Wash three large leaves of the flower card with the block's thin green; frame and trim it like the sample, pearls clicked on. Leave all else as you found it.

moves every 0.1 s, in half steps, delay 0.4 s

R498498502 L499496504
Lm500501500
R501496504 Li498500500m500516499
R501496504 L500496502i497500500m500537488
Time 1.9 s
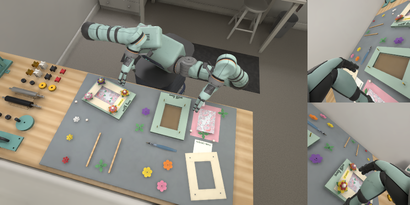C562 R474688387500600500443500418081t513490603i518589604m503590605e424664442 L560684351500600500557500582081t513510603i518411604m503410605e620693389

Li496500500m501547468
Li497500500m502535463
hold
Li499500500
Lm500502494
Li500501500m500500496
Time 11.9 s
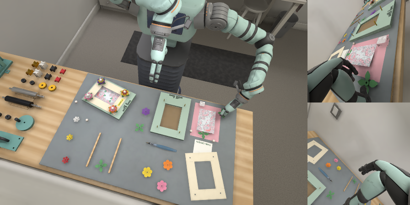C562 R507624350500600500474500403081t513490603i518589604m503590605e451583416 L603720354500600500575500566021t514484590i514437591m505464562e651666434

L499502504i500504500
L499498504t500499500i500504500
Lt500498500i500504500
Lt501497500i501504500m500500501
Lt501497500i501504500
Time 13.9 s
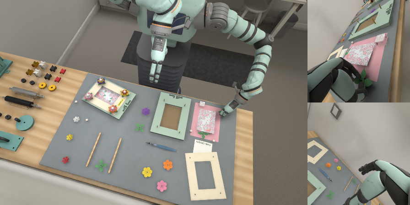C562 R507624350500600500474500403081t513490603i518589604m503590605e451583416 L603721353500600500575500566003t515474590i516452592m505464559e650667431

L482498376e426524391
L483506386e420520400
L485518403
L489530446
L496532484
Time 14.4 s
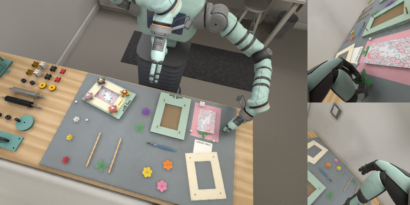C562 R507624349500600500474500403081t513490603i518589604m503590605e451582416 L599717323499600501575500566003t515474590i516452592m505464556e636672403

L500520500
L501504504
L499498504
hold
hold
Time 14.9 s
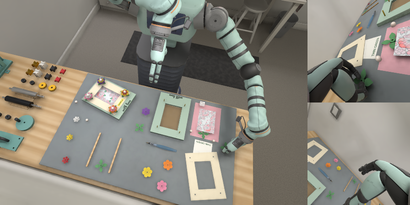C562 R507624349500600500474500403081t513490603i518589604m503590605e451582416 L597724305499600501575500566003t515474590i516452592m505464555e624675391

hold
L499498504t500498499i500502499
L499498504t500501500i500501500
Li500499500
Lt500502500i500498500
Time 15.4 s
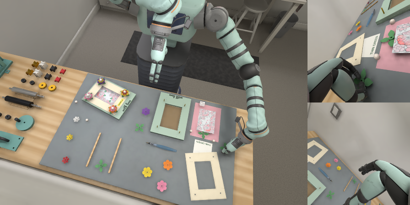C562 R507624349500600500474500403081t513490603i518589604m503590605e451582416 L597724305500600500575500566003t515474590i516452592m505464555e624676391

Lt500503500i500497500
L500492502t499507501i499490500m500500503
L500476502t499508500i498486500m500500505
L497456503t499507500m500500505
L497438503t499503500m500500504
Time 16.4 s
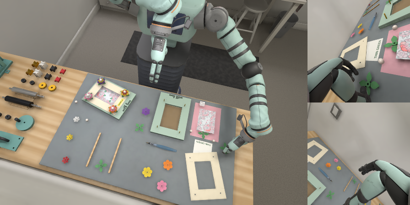C562 R507624350500600500474500403081t513490603i518589604m503590605e451582416 L597715305500600500575500566021t514484591i514437592m505464561e627671391

hold
L499496504
hold
Lt500502503i500497504m500500504
Lt501508510i500489511m499497518
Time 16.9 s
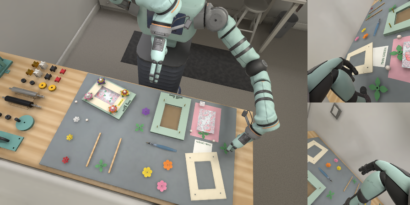C562 R507624349500600500474500403081t513490603i518589604m503590605e451582416 L597707305500600500575500566021t513484591i514437592m505464562e628668391

Lt502518513i502480512m498480535
Lt500523509i503479507m498453537
Lt499518503i504487502m499455524
Lt498510499i503495499m500466507
Lm500484500
hold
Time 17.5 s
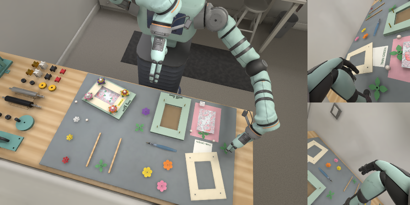C562 R507624349500600500474500403081t513490603i518589604m503590605e451582416 L597707305500600500575500566046t515496603i514420604m504455590e628668391

Li500499500m500497500
hold
L499496506t500493501i500507501m500503500
L496496526502496499500t500488501i500514501m500509500
L492496548503494497500t500485501i500515501m500512500
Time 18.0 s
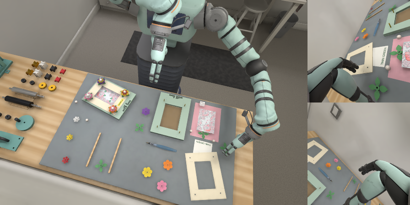C562 R507624350500600500474500403081t513490603i518589604m503590605e451582416 L597707305500600500575500566081t513511603i518411604m503411605e628668391

L489496576503492495500t500487500i500513500m500512500
L486494598505490495500t500488500i500513500m500512500
L485496610507488496500t500487500i500512500m500512500
L485498612507488496500t500487500i500512500m500512500
L482498613507488496500t500489500i500505500m500512500e542462562
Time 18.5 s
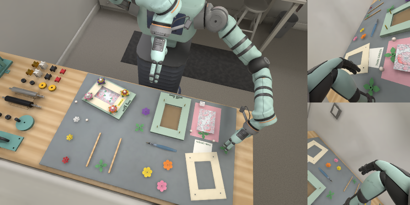C562 R507624349500600500474500403081t513490603i518589604m503590605e451582416 L596707315502600502572497569058t513496605i518427605m503422605e636667398

L482504613510488494500t500497500i500505500m500511500e535464558
L485518599509488496500t500497500i500504500m500505500e525476549
L490530582507490496500t500500499i500501500m500500499e515494541
L494536550t500494498i500503499m500501499e504512524
L497534520t500498500i500501500m500502500
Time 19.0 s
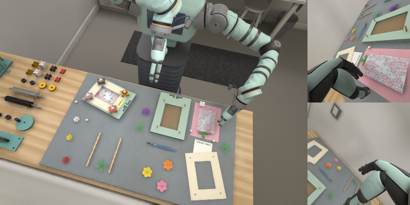C562 R507624350500600500474500403081t513490603i518589604m503590605e451583416 L592708346507599508563489577026t513480605i518441605m503441605e649657417

L499520506t500499500i500502500m500501500
Lt500497500i500503500m500501500
Lt500500501i500499500m500501500
L497496503t500498500i500501500
L497498503t499501500i500498500
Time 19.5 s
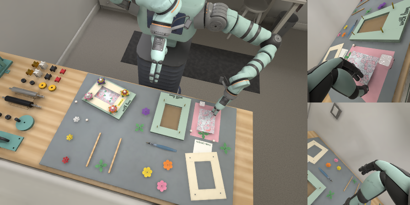C562 R507624349500600500474500403081t513490603i518589604m503590605e451583416 L591717357509599511560486579020t513477604i518445605m503443605e651659423

L500510502
L500520502498500500500
L500522502
L500518502
L506508500
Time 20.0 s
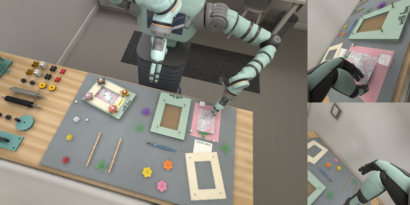C562 R507624350500600500474500403081t513490603i518589604m503590605e451582416 L590718357509599512560485579019t513476604i518445605m503444605e650660423

L519502499
L532502494i500499501
L544502490
L552500488i500498501m500500501e507490514
L559502488i500497501
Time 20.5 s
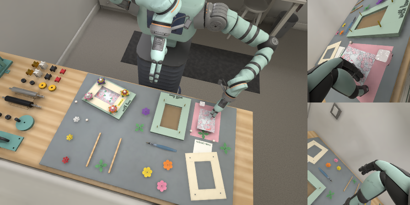C562 R507624350500600500474500403081t513490603i518589604m503590605e451583416 L592722357508599511560486579019t512477604i518445605m503444605e650662424

L554502489
L548502491i500496501
L537502493
L526500496i500496501m500499500
L515498500
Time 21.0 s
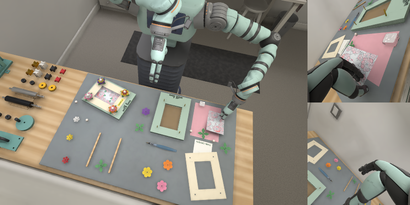C562 R507624350500600500474500403081t513490603i518589604m503590605e451583416 L605722353508599511560487579018t512477604i518446605m503445605e652659428

L506494501m500499500
L501492502
L500488502
L498480501i500501500
L497476503
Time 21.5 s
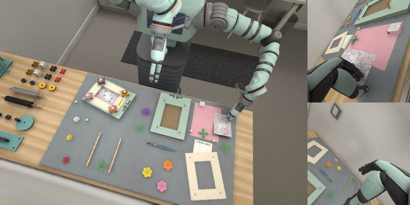C562 R507624349500600500474500403081t513490603i518589604m503590605e451583416 L611721351508599511560486579020t512477604i518443606m503444605e652657428

L497482503i500502499
hold
L500496502
hold
L500494502
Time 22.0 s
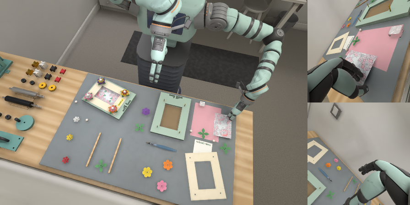C562 R507624350500600500474500403081t513490603i518589604m503590605e451583416 L611718351509599511560486579020t512476604i518444606m503444605e653654428

L497474503
L489454501500496500500
L462450497500482500500
L434460492500470500500
L428492490500468502500e486514457
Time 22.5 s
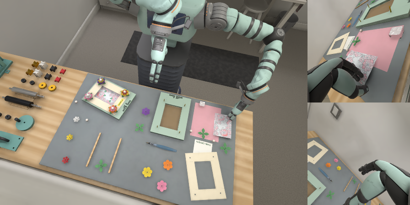C562 R507624349500600500474500403081t513490603i518589604m503590605e451583416 L611715351509599511560486579020t512476604i518444605m503444605e653652428

L436526490500470502500
L460538494500482502500
L484534500
L497518505
L499502504500500500500
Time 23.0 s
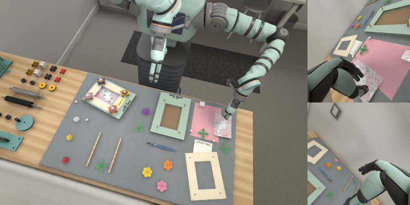C562 R507624349500600500474500403081t513490603i518589604m503590605e451582416 L596712349506599513539486591020t512476604i518444605m503444605e651652419

hold
hold
L498510501
L498522501
L500522502498498500500
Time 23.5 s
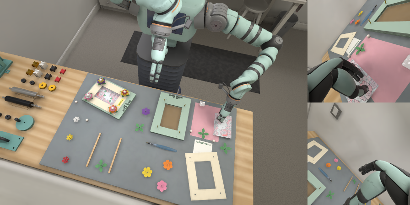C562 R507624350500600500474500403081t513490603i518589604m503590605e451582416 L594717349505599513537486592020t512476604i518444605m503444605e650657419

L499516506
L491508510
L485502519
L474502529i500499501
L468502537
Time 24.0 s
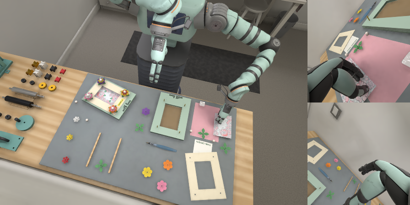C562 R507624349500600500474500403081t513490603i518589604m503590605e451582416 L594722349505599512536487592019t512476604i518445605m503444605e649661419

L465500541
L465502541
L471502532i500498501
L480500524
L488498514
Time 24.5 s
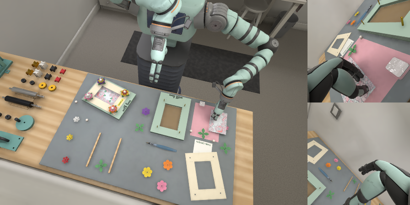C562 R507624350500600500474500403081t513490603i518589604m503590605e451582416 L587722356505599512536487592019t512477604i518446605m503444605e649663420

L496494507i501497500
L499492504
L499488504i500499500
L499480504i500501500
L497476503
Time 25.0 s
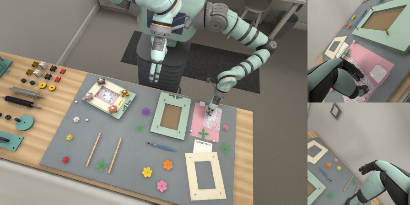C562 R507624349500600500474500403081t513490603i518589604m503590605e451582416 L583721360505599512536487592020t512477604i518444606m503444605e648664421

L497484503
L500494502
hold
L500496502
L500492502t500504501i500497500m500497500
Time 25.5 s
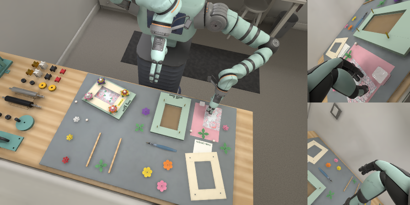C562 R507624350500600500474500403081t513490603i518589604m503590605e451582416 L583718361505599512536487592020t512476604i518444606m503444605e649661420

L496474501t500505501i500495500m500495500
L489452495t500505500m500496500
L463444476498500500500
L437446455498498501500
L418462440496496501500
L409480434496494501500e427562412
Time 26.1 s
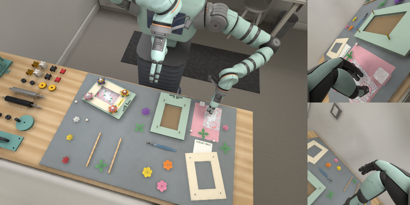C562 R507624350500600500474500403081t513490603i518589604m503590605e451582416 L583714360505599513536486592027t512480605i518441606m503441605e649657418

L405490433493494502500
L405494433493496502500
L405494433493496502500
L405496433493496502500
L403498433493496502500
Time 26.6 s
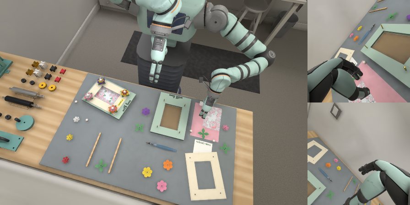C562 R507624349500600500474500403081t513490603i518589604m503590605e451583416 L563705345504599510533489594030t512482604i518439606m503439605e632669395

L403500433493494502500
L406502431493494502500
L409508434493496504500
L419526443493496504500
L434540452493496502500
